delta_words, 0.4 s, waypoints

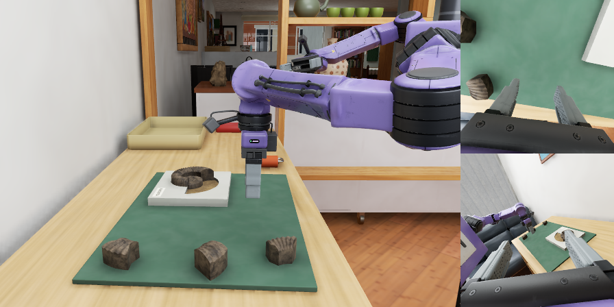R 222 46 1299, -51 7 -86, -84 18 51, 94. L 46 269 752, -1 100 2, 3 -2 100, 63. Camera 371, 0 26 97, 100 0 0

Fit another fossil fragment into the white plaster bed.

R away 1 L right 53 down 9 near 122 tipnear 1 ccw 13 tipright 1
